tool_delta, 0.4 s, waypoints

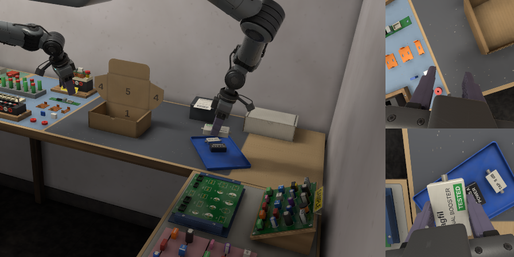R 138 615 1334, -22 97 4, 15 0 99, 53. L -446 575 1522, 12 93 36, 61 21 -76, 45. Base. Camera 736, 4 42 91, 100 -9 0

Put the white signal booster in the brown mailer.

R591534518482500580490 L500500500
